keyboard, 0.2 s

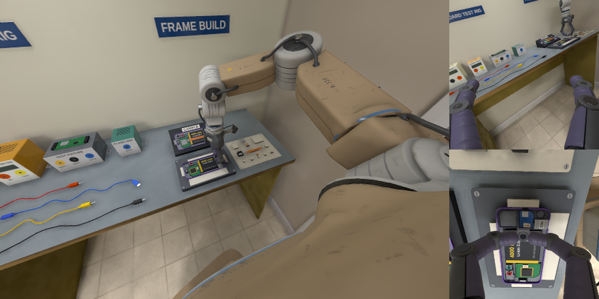R -31 465 408, 1 100 0, 36 0 -93, 11, tips 0 -15 130, 0 12 131. L -474 352 -253, 12 7 99, 96 25 -14, 126, tips 0 75 146, 0 -74 147. Base. Head -37 45. Camera 1332, 0 71 70, 100 0 0

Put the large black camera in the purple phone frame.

R> a45 f1 s8 x11
